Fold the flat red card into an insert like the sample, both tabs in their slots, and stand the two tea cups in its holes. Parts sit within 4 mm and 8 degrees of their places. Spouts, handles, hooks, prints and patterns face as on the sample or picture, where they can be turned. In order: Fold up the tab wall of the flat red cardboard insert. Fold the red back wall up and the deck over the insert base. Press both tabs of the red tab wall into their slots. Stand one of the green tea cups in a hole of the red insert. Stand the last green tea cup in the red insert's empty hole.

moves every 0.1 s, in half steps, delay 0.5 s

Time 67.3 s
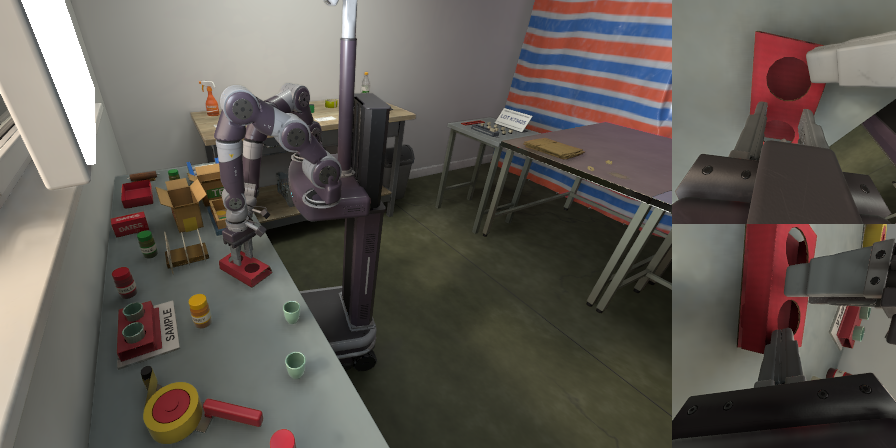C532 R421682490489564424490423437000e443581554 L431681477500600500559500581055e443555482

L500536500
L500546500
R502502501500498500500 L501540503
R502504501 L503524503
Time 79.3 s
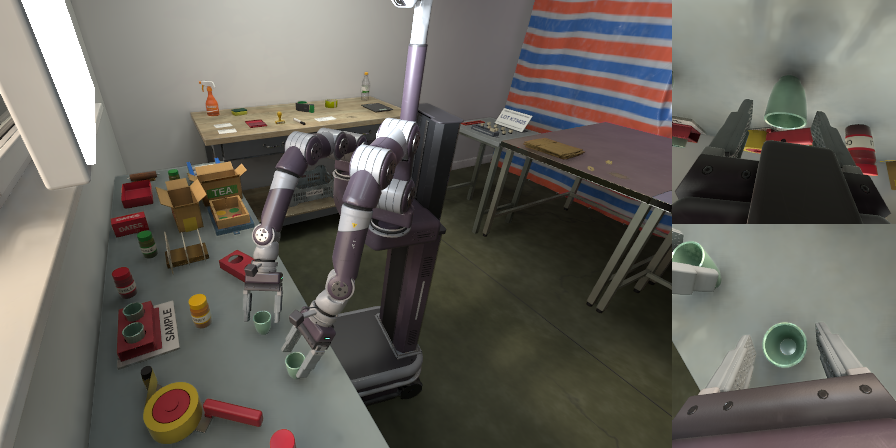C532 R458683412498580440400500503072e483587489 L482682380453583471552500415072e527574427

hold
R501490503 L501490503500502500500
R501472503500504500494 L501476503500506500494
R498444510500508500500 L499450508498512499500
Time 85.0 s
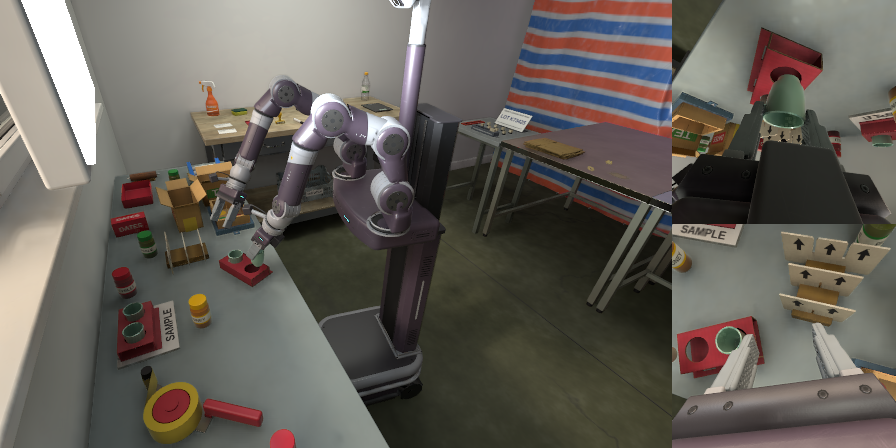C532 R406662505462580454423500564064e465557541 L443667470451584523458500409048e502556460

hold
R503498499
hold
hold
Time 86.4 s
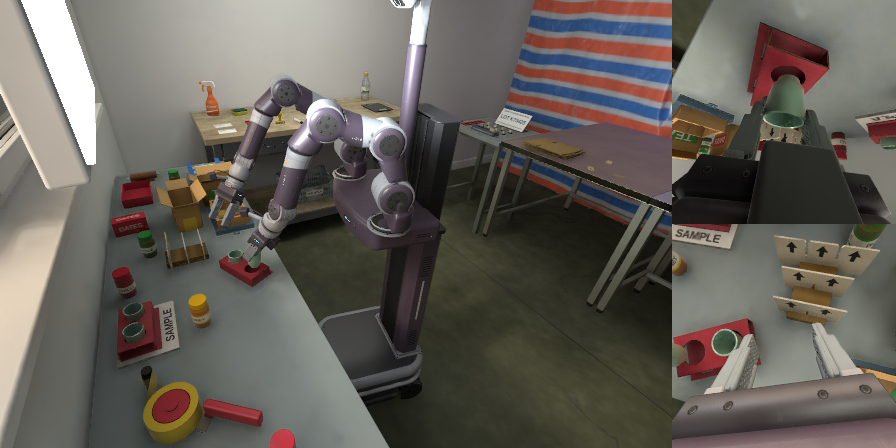C532 R405662505461580455424500565064e465557541 L440671471451584523458500409048e498561461

L502510501
L502504501
hold
hold
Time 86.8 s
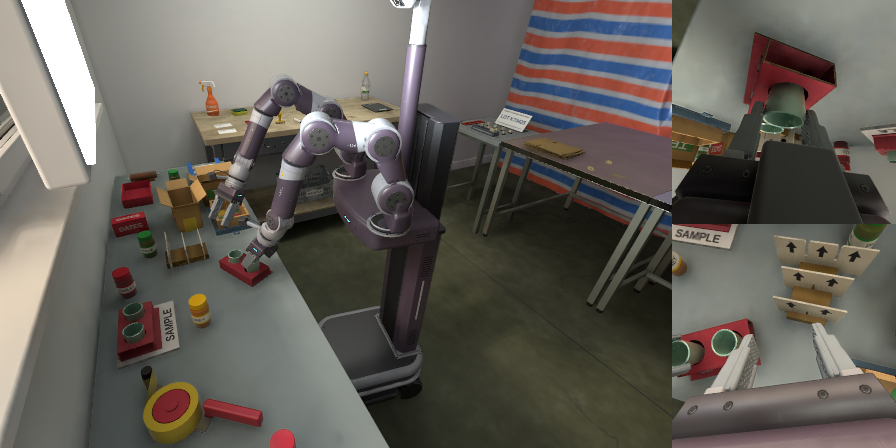C532 R405662505461580455424500565064e465557541 L439679472450584523457500409048e495567461

L502502501501500498516
hold
L502502501
hold
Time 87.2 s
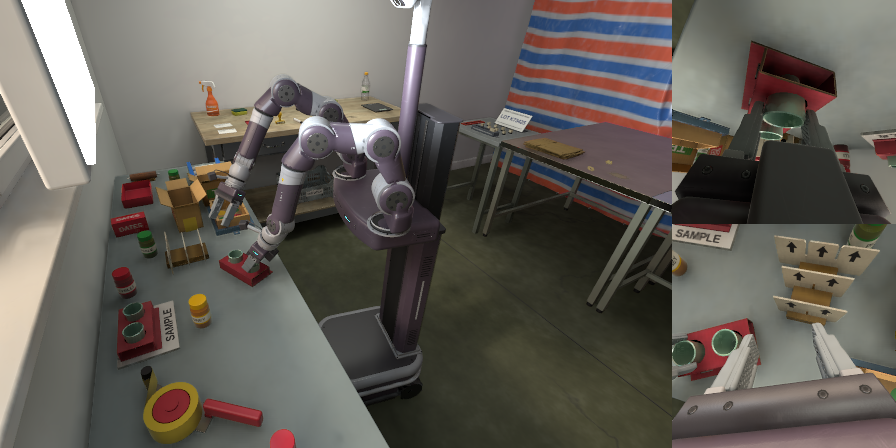C532 R405662505461580455424500565064e465557541 L439681472450583523458500409048e495569461

L504494500
L508482497
L513464494
L526440489
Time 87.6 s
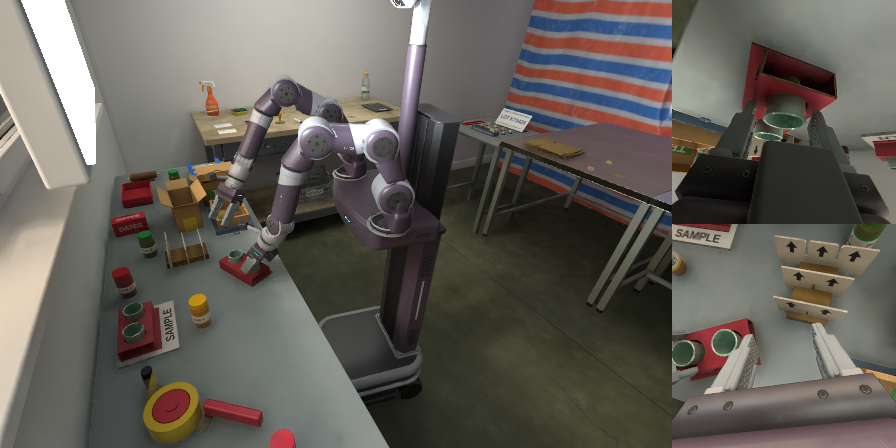C532 R405662505462580455424500565064e465557541 L439682472451584523458500409064e494569460

L539420483
L548410478
L550416477500500500500
L540436482
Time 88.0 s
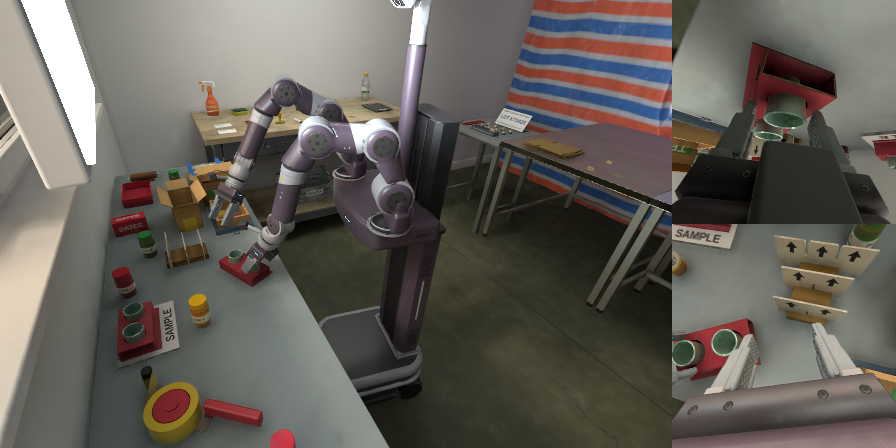C532 R405662505462580455424500565064e465557541 L440679472451584523458500409064e496566460

L528458490
L515480495
hold
L502498501
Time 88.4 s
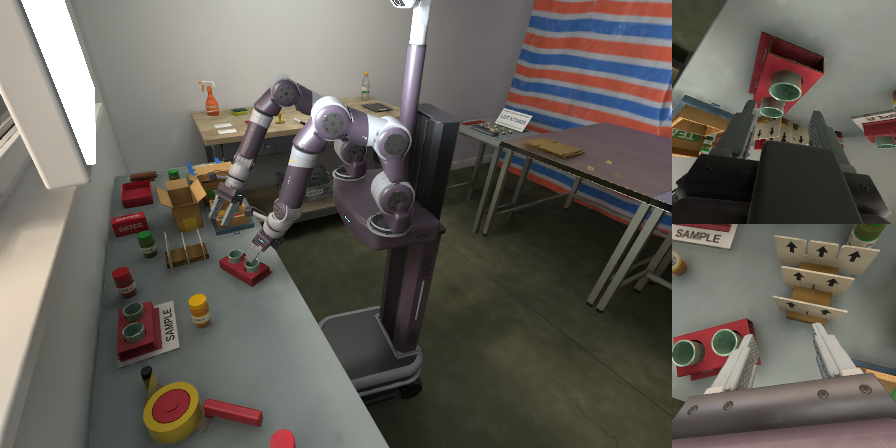C532 R405662505462580455424500565064e465557541 L448663468450583523458500409064e509551459

hold
hold
hold
hold
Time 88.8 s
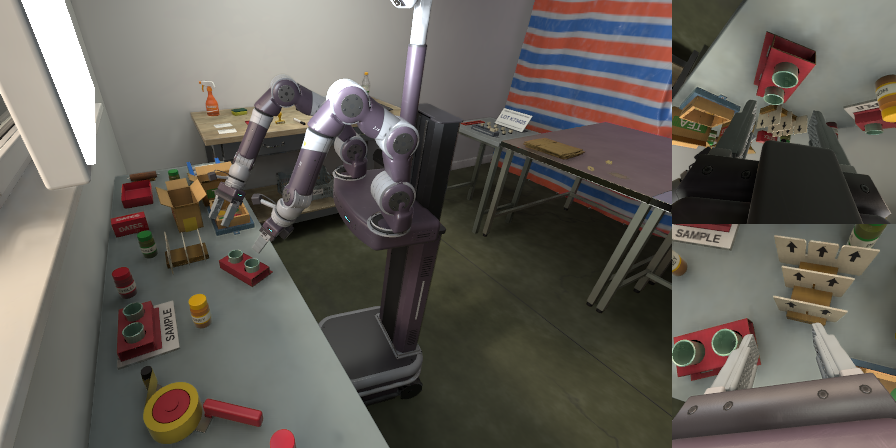C532 R405662505462580455424500565064e465557541 L452655466450584523458500409064e513546458

hold
hold
hold
hold
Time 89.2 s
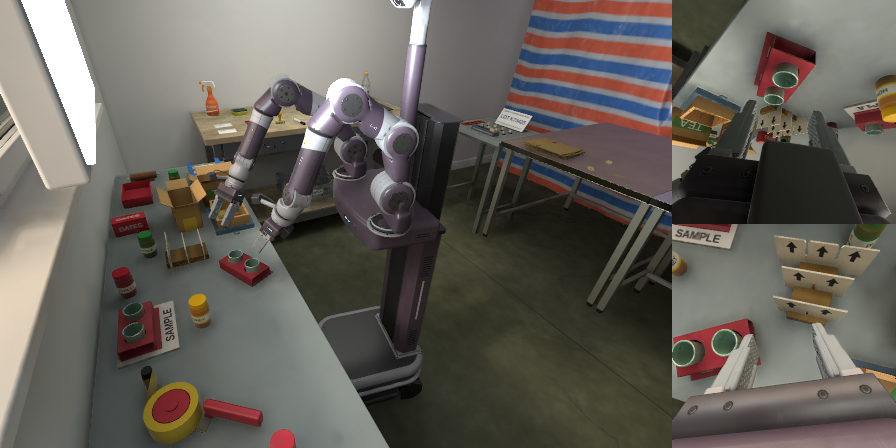C532 R405662505461580455424500565064e465557541 L452655466450584523458500409064e513546458

hold
hold
hold
hold
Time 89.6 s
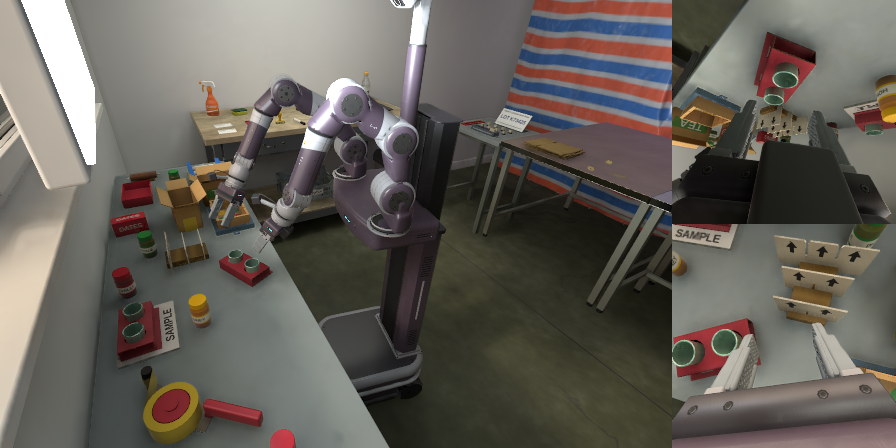C532 R405662505461580455424500565064e465557541 L452655466450584523458500409064e513546458

hold
hold
hold
hold
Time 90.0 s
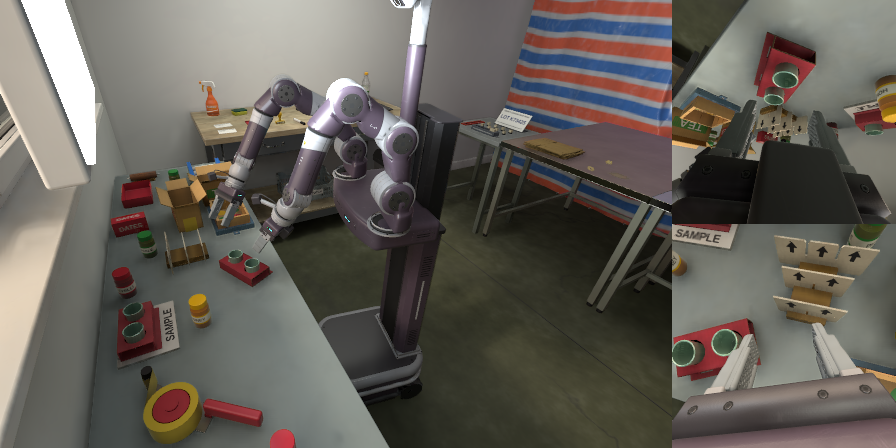C532 R405662505461580455424500565064e465557541 L452655466450584523458500409064e513546458

done
